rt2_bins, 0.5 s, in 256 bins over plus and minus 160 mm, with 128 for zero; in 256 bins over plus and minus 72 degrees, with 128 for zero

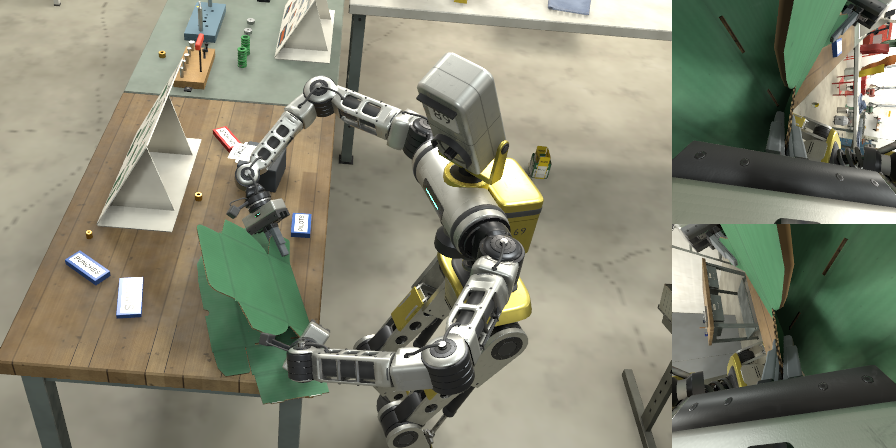R 420 -141 887, -27 77 -57, 60 -33 -73, 2. L 421 142 886, -27 -78 -57, -60 -32 73, 2. Base. Camera 759 1251 2199, -25 -72 -65, -96 26 7

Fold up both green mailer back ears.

0 122 127 131 132 93 134 255 121 128 131 124 92 122 254 128 128 128
